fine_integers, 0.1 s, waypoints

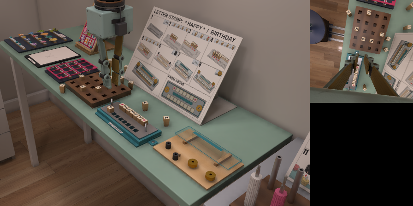R 826 -104 99, -1 0 -100, 100 6 -1, 24. Camera 269 -940 615, 57 64 -52, 76 -65 4
82633,-10444,9945,-21467,-22886,121,2438

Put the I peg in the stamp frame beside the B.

86226,-5877,9877,-20662,-23639,57,2437
